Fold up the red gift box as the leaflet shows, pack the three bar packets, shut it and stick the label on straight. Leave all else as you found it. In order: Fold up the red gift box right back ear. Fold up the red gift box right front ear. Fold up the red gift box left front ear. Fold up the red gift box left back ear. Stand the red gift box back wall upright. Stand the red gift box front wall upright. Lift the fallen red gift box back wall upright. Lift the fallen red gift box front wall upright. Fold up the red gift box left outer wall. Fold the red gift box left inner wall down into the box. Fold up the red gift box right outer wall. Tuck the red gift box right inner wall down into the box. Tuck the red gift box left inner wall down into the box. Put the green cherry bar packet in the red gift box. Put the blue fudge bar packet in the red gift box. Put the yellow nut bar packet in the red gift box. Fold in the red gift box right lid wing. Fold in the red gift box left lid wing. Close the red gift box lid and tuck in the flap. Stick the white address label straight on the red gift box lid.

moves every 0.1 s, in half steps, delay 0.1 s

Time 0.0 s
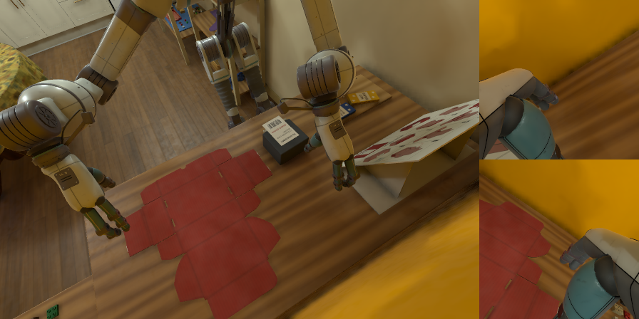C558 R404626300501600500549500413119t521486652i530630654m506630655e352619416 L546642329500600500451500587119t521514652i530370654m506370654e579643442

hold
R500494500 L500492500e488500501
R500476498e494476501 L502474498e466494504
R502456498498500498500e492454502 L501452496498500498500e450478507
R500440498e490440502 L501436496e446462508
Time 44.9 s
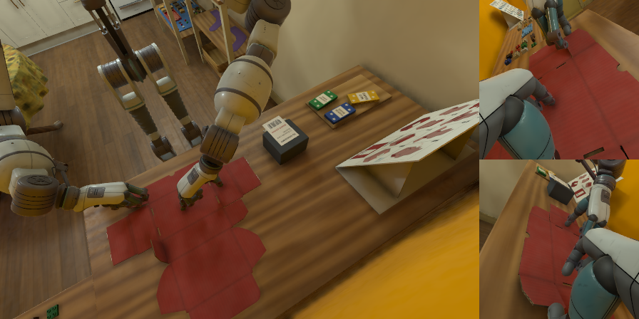C558 R395661315517599502597483517030t525524633i524593636m509554593e276619377 L449667320502600499583499556086t521514650i522370652m509446593e512584433

R553478527503494495500t502505500
R554486529502490498500t500502501 Li500496498
R552492529502486500500t499500502 Li500496498
R550504530502484500500t499498502
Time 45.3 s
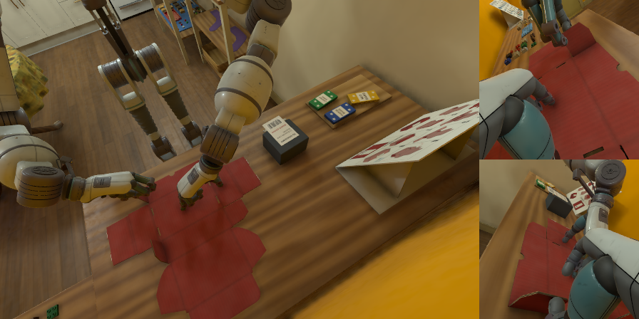C558 R404655321520598504596480520024t527529632i524593636m509554593e280621376 L449667320502600499583499556086t521514650i522369652m509446593e512584433

R547518528502484500500t499497502 Li499496498
R545532527500484500500t499497501
R538544522500486500500t499497501e536518504
R528548516500488500500t499497501
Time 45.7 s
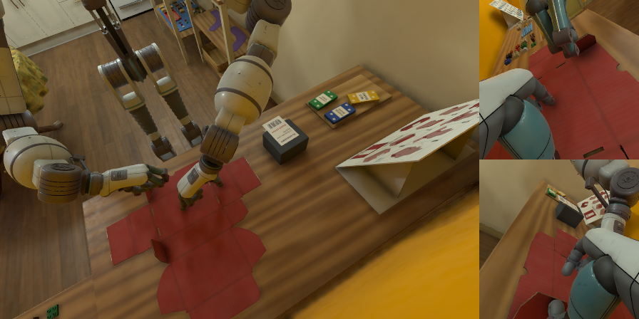C558 R414657327520598506593479531027t525526634i524593636m509554593e288623373 L449667320502600499583499555086t521514650i522370652m509446593e512584433

R516548509502494500500t499497501
R511538504
R504526499t499498500
hold
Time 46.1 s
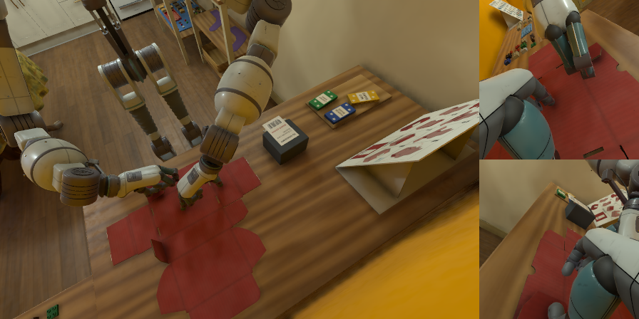C558 R418665330519598508591479536030t524524635i524593636m509554593e292626374 L449667321502600499583499555086t521514650i521370652m509446593e512584433

hold
R499500496
R494470491
R484438483500500500500
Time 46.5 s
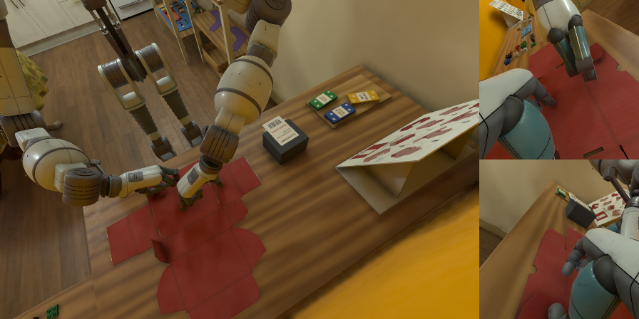C558 R418666331519598507591479535030t523523635i524593636m509554593e292626375 L449667321502600499583499555086t521514650i521370652m509446593e512584433

R470422466498500500500t500499500
R460428451497500503500t500500499
R467434427493500506500t500501500
R480434410488500509500e509466439
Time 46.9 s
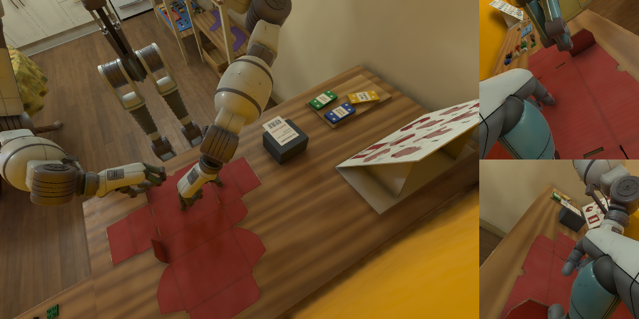C558 R411650323518598505591481536031t524522634i524593636m509554593e288621369 L449667321502600499583499555086t521514650i521370652m509446593e512584433

R488436402486502511500 Li501495498
R490442410488502511500
R493464442
R497490476497500503500
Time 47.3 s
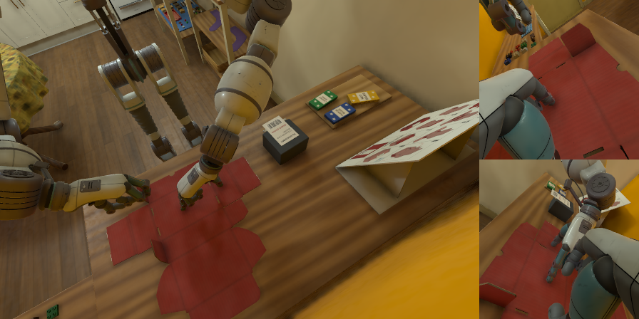C558 R408638305512599496593490536030t524523635i524593636m509554593e290614356 L449667320502600499583499555086t522514650i522369652m509446593e512584433

hold
hold
Li500496498
hold
hold
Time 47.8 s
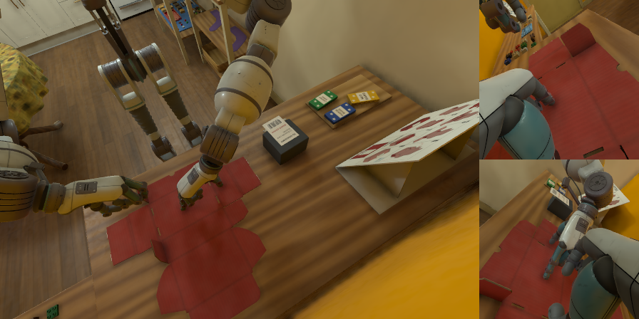C558 R408637304511599495593491537030t524523635i524593636m509554593e290613355 L449667320502600499583499556086t521514650i522370652m509446593e512584433

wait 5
Rt500497503i499506502m500501503 Li499496498
Rt501481513i500522504m499510520
Rt500460512i502542502m497547545
Rt498445498i505553494m496588538
Rt496453484i506539491m495590515
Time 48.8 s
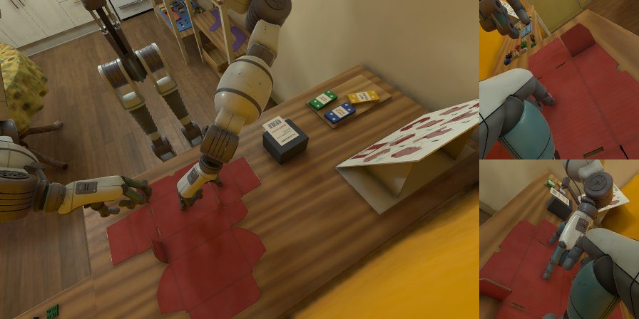C558 R408637305512599495593491537068t524503647i524617641m507567618e290613355 L449667321502600499583499555086t521514650i521370652m509446593e512584433

Ri504523491m502557494
Rt499491490m502524491
Rt501497496 Li500495498
Rm501504498
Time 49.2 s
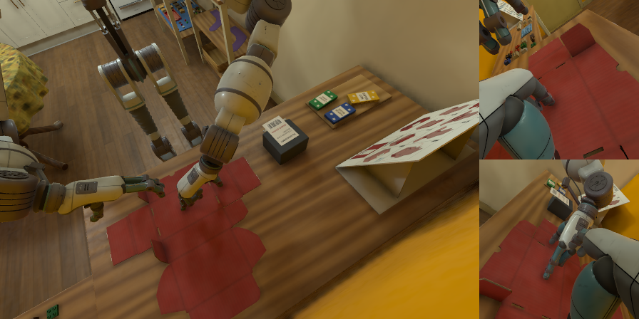C558 R408637305512599495593491537119t521457632i530659631m505656633e290613355 L449667321502600499583499555086t521514650i521370652m509446593e512584433

Rt500499499
Rt500504502i500497503m500497503 L499526506i500497498
Rt500507506i500493507m500493507 L506512509502500502500t505495501i501495497
Rt500510509i500490509m500490509 L511498512502502502500
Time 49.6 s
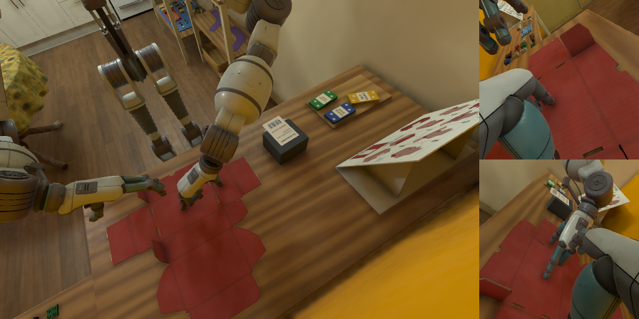C558 R408637304512599495593491537119t522458632i530658632m506658633e290613355 L449667321502600499583499555085t521513650i521369652m509446593e512584433

Rt500511509i500489509m500489509 L515484513502502502500t505497501i501496498
Rt500511508i500489509m500489509 L520470514t498487504i500505502
Rt500509506i500490508m500490508 L517464513t496486503i500508503
R505512503500500502500i500496503m500495503 L515470513t496485501i500510502e517478511
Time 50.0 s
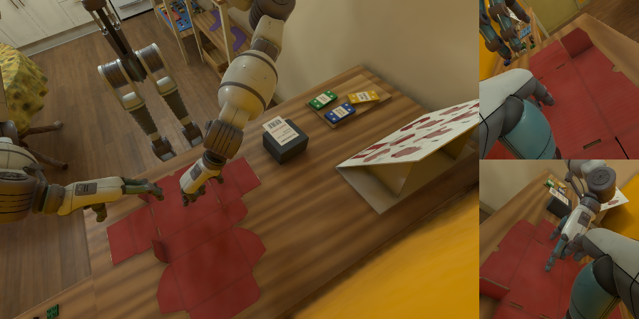C558 R408637304512599494593491537119t522471643i529645644m506645645e290613354 L453662323502600500584498554075t524504653i521371653m509446593e515582435

R515526501501496504500t500503502i500496503m500496503 L516474515i500511501
R523534501501494506500t500502501m500498501 L516478517500498502500t500494499i500511500
R525538501502494508500t500497499i500496502 L516486525501496504500t500495499i500510500
R523538503500494508500t500505500i500491503m500495501 L514494534501492504500t501492493i500510500
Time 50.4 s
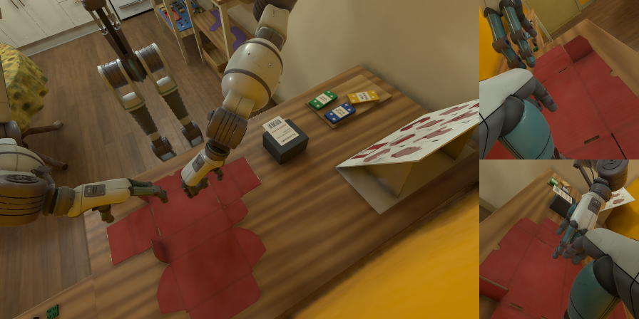C558 R412641304509599495592493539119t522476646i529640648m506640649e293613353 L456656326501600500584499555054t522491653i522386655m509446593e518578438

R523536503500494508500t500499499i501500500m500500501 L511502539499490504500t502490486i500510497
R521536503499494506500t500501501m500501500 L507508541497490505500t502491484i501510491
R519538502501494506500 L505512540497490505500i502510486
R516540500501496504500 L506510538497488505500t500498495i501504492
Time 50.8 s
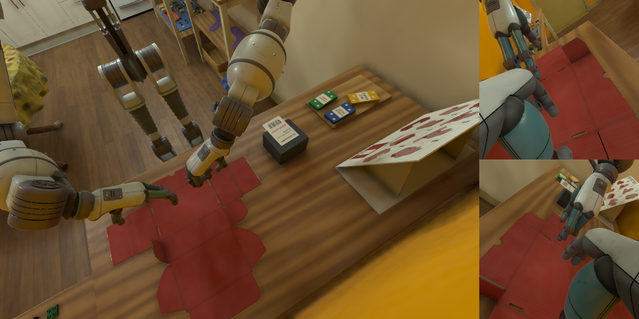C558 R416648304504600495590498543119t521477646i530638649m506639649e299614352 L458656333499600498580502560035t524478638i522401648m509446593e522578447

R513540501 L507512539499488504500t500499498i501503492
R505544503498498502500 L507512539497490505500t500496498i500502500
R500542502 L505510540497490503500t501490497i501510500m500500496
R498542502 L505510540497490503500t500501501i500501499m500501500
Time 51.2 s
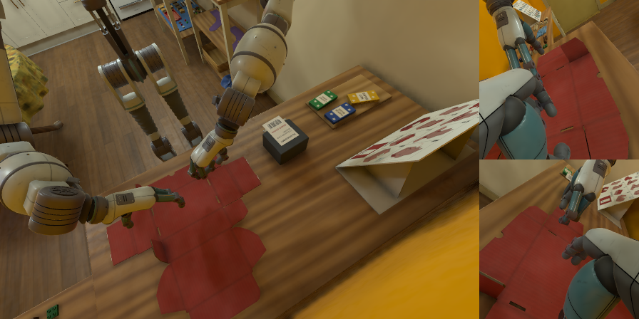C558 R418655304502600495589500545119t521477647i530639648m506639649e303615352 L459657341496600496575506566029t524475634i524406641m509446593e524578457

R498542500 L506510538497488505500t500499502i501504497m500500499
R498542500 L506514538499490504500t500495501i501507496m500500497
R500536500 L506516536499490504500t501489498i502511496m500500496
R500534502 L505520532498492502500t500504500i499495501m500500502
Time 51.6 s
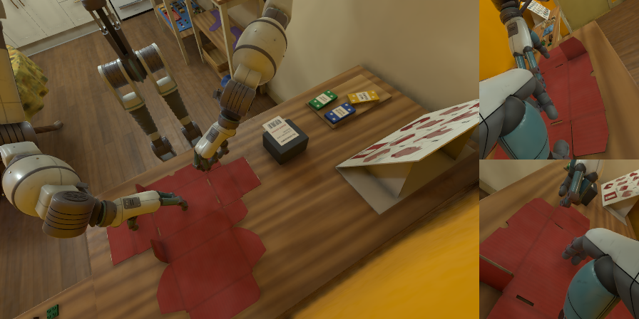C558 R418663304502600495589500545119t521477647i530639648m506639649e303616354 L460659348494600494570508571019t524470635i525415638m509446589e526578467

R500532502 L504526526498492502500t500505498i500494498m500500504e502500526
R498532502 L502530516t499509499i499491498
R496538501 L502534508498498502500t500505500i500496499
R498540500501500504500 L500536502
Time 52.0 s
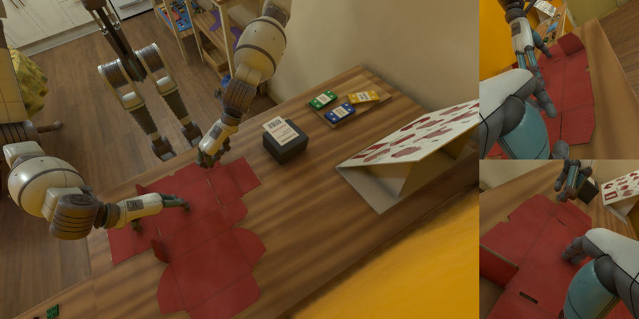C558 R418667304505600495589498545119t521477647i530639648m506639648e303617355 L461664353493599492566510574026t524474633i525409635m509446592e526577473

R498540500m499501502 L502536500t500502501
L501532496
Rt501502500i499501499 L501524494
L502516491
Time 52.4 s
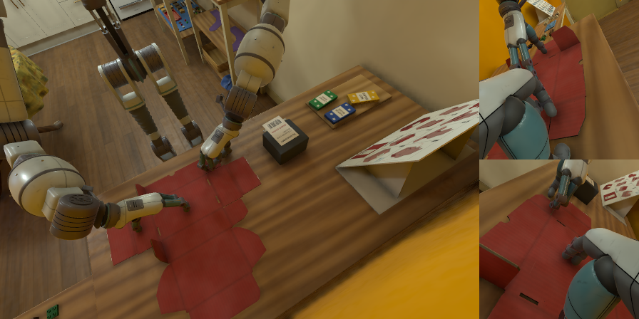C558 R419667305505600495589497545119t521475646i530639648m506638648e304618355 L460670354492599492566511574030t524477634i525407636m509446592e524580473

Rm499503503 L502520491
Rt502503501m500504500 L500522492500500500500
Rt502508503i500496502m500502500 Lt499501502
Rt502513504i500492503m501499500
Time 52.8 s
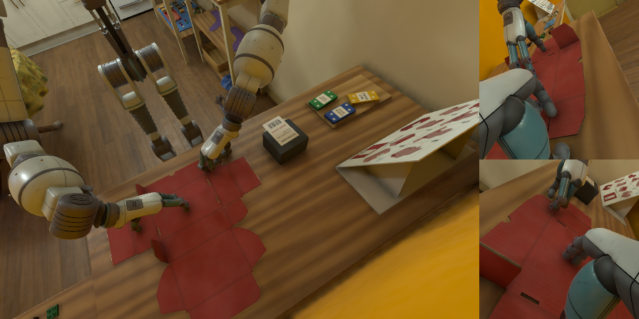C558 R418667305505600495589498545119t519476645i529640648m505639647e303618356 L461671354494600493566509575029t524476633i525407636m509446592e524581472

Rt502519506i500488504m501497502 Lt499501503i499499501
Rt502522506i500486504m501496502
Rt502524507i500485505m501495503 Lt499502504
L502520491
Rt502524507 L502518491
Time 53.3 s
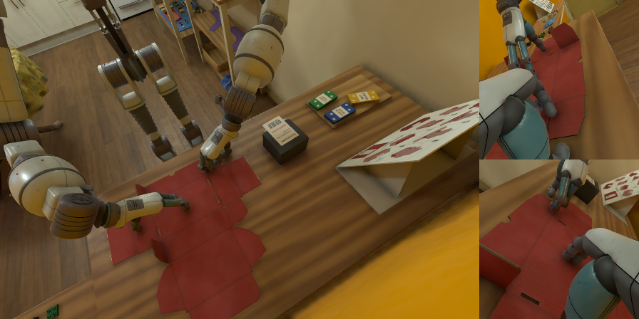C558 R418667305505600495590498544119t519477646i529638648m505639647e304618355 L461671354494600493566509575029t524476633i524407636m509446592e524581472

L495518489
Rt502521506i500487504 L489518486t499502504
Rt502518505i500489503m501497502 L484520483t499502504
Rt502516504i500490503 L480520482
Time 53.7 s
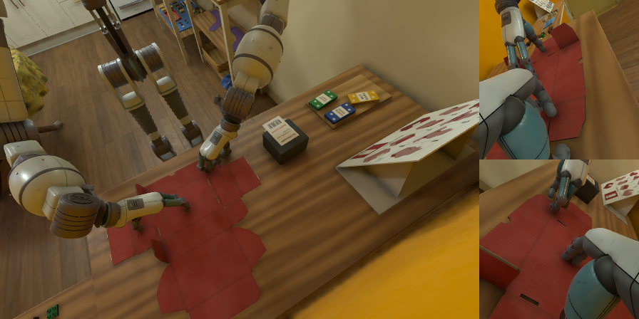C558 R419667305504600495590499545119t519479647i529637649m505638647e304618355 L460670353494600494566509575031t523478635i524406637m509446592e524581471

Rt502514504i500492503m501498502 L480520482
Rt502512504 L480522484
Rt502511503i500493502m501499501 L487522487t502500503
Rt502509503i500495502 L490522490t503499502
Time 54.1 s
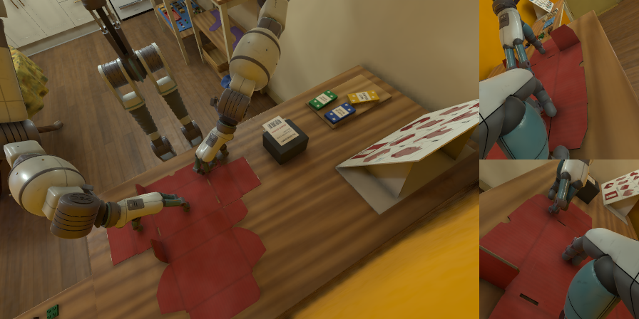C558 R419666305504600495589499545119t520479647i529637649m505638647e304618355 L457670351495600493566508575033t521479635i524406637m509446592e523583469

Rt501507502i500496501m501500501
Lt504498502
Rt501506502i500497501m501501501 Lt504497502
L492520492
Rt501507503i500496502m500500502 L492516493t504496501
L494514493t505496501
Rt501507502 L495510495t505495501
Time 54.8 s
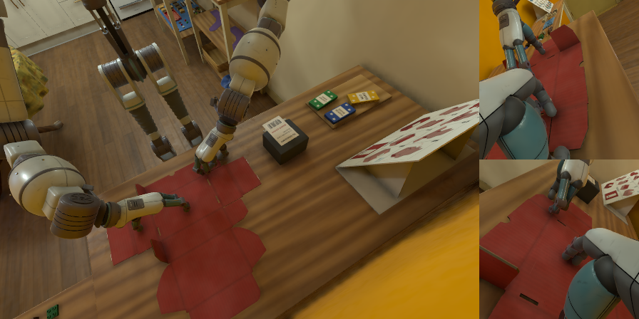C558 R419667305504600495589499545119t520479647i530637649m505638647e304618355 L457670351495600493566508574033t522479636i524406637m509446592e523583469

Rt501505501i500497501 L495506495
Rt501503501i500499500m500501501 L497502497t505495500
Rt501502501m500502501 L495496495497500505500t505494499
Ri500499500 L492488493495498507500
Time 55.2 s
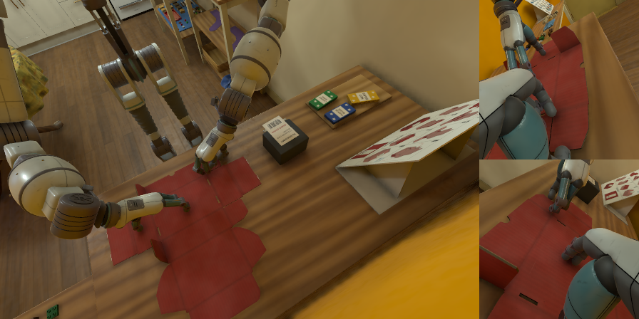C558 R419666305504600495589499545119t521479647i530637649m506638647e304618355 L457670351494600493566510574032t523479637i524406637m509446592e523583469

Rt500503501m500501501 L486476491492498508500
L479466488492498510500t503493497e504490507
Rt500504501i499498501 L469462482492500510500t503492497
Rt502506502 L464460475493500508500
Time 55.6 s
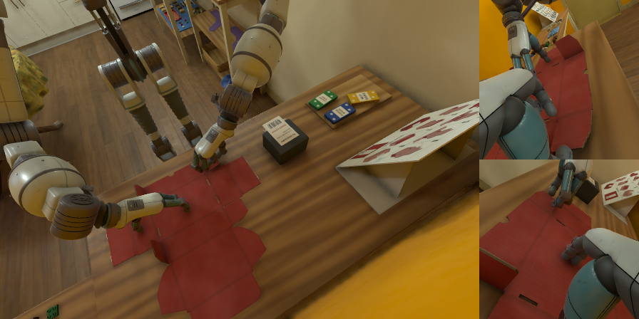C558 R419667304504600495589498545119t519478647i530637649m506638647e304618355 L456665350490599488566516574033t525479637i524406637m509446592e524581472

Rt503507502i499497501m499500501 L453468474495504505500t501491497
Ri500497501 L444478469497508505500t501491497
Rt504506502 L439496466499512504500t500493498
Rt504507503 L439510466500514502500
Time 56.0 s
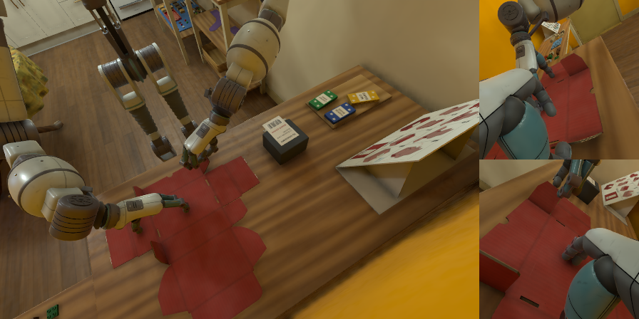C558 R418667304505600495589498545119t517478647i529637649m505638647e304617355 L449656347486598485568520571028t527475632i524406637m509446592e524580468

Rt504508503i500496502m500499502 L442524470500514502500t499501503
Rt504509503i500495502 L448528471498516500500t498502503
L456536477498516500500t498503502
Rt504508503i500496501 L463544482498514500500t498504502
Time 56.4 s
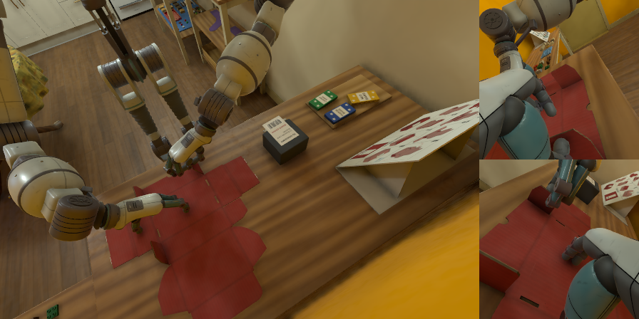C558 R418667304505600495589498545119t517478647i530637649m506638647e304617355 L437658341484598487575520564025t526472633i524406637m509446592e520585458

Ri500497501m500500501 L474550485500510502500e479522472
Rt504507502 L485546489t498503501
L494536493t499503501
hold
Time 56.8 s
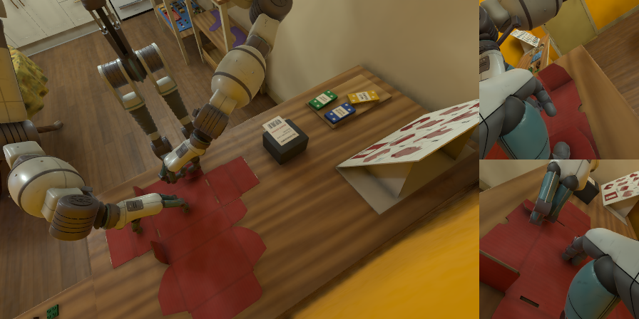C558 R418667304505600495589498545119t517478647i530637649m506638647e304617355 L431666339483598488579521558029t524475635i524406637m509446592e515590452

Rt504508503i500496502 L502512498t500503501
Rt504509503i500495502m500499502
R499540504 L506494499
L513462503
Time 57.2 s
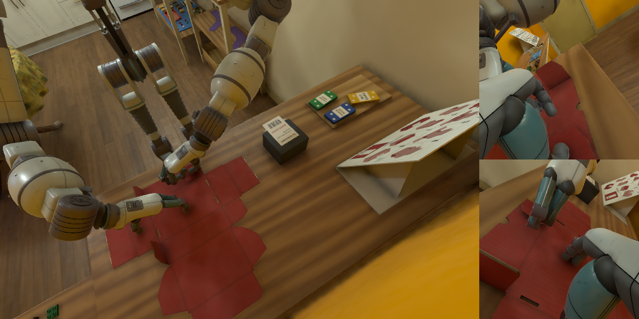C558 R418667304505600495589498545119t517479647i530637649m506638647e304617355 L430668339483598488579521558030t523476634i524406637m509446593e515590452

Rt504508503 L529434510t501502501
Ri500496502 L548422522
Ri500497501 L574438529502498500500t500499500e542448550
Rt504507502m500500501 L600458525t500499499e538448553
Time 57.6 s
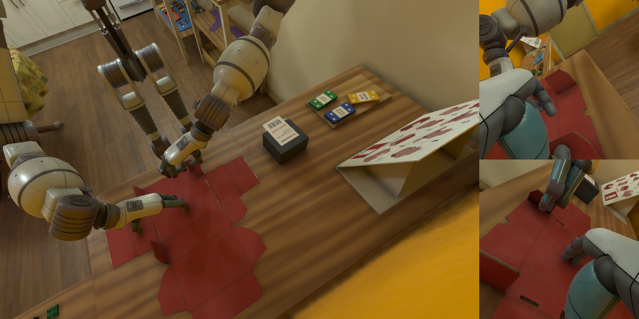C558 R418667304505600495589498545119t517478647i530637649m506638648e304617355 L435656341483598487579521558032t524479635i524406637m509446593e520585456

Rt504505502i500498500m500501501 L618486513503498497500t500499499
L627512500505496497500
L629528492507494494500
Rt504508503i500496502m500500502 L631534489507494494500
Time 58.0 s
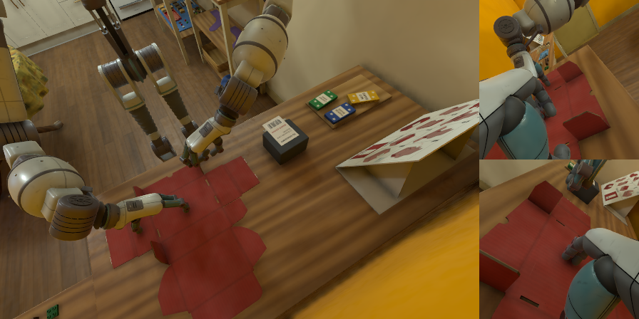C558 R418667304505600495589498545119t517478647i530637649m506638647e304617355 L457651345486598488578518560031t524477635i524406637m509446593e526576466

Rt504509503 L628536488507494492500e507490503
Rm500499502 L625540489507496492500e503492495
Rt504508503m500500501 L600552490505496495500e498504490
Rt504507503i500497501 L561570490
